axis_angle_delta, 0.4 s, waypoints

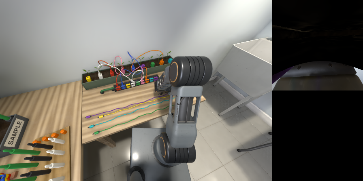R 463 -146 24, 24 -84 -49, 94 33 -12, 21. Base. Head 1 53. Camera 14 168 603, 60 1 -80, 2 -100 0

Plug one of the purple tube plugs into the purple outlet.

position: -0.1 0.0 -0.2; rotation: 0.40 0.92 -0.03 0.4; gripper: 0.0
base: 0.0 0.0 0.0
